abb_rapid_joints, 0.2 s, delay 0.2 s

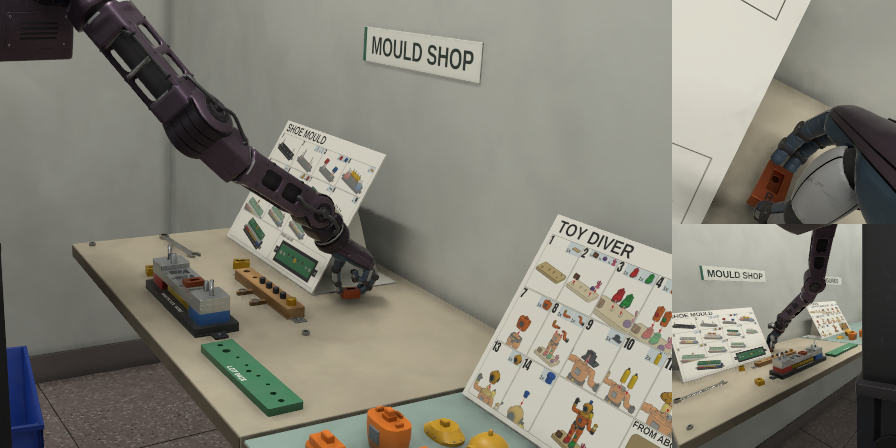R joints 23 35 -34 42 50 -18 23, 504 -382 24, 9 19 -98, 90 -44 0, 30, tips 13 18 104, 20 61 105, 5 61 105, -9 33 53, -18 33 48. Torso joints 855. Base. Camera -648 -1522 594, 67 69 -27, 72 -69 4
MoveAbsJ [22.6,35.4,-33.7,41.6,49.6,-18.1,22.7], vmax, fine, tool0;
g_MoveTo 30.2;
Set_thumb [12.7,17.8,104.4];
Set_index [20.0,60.6,105.2];
Set_middle [5.3,60.6,104.9];
Set_ring [-8.6,33.5,53.2];
Set_little [-17.6,32.5,48.3];
Set_torso [854.6];
Set_base [0.0,0.0,0.0];

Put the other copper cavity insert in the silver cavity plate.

MoveAbsJ [2.9,42.3,-21.2,76.1,27.1,-31.8,45.1], vmax, fine, tool0;
g_MoveTo 15.4;
Set_thumb [12.9,27.1,102.6];
Set_index [19.0,55.5,104.4];
Set_middle [5.3,54.2,104.2];
Set_ring [-8.6,33.5,51.2];
Set_little [-17.5,33.2,45.3];
Set_base [0.0,-0.1,0.0];
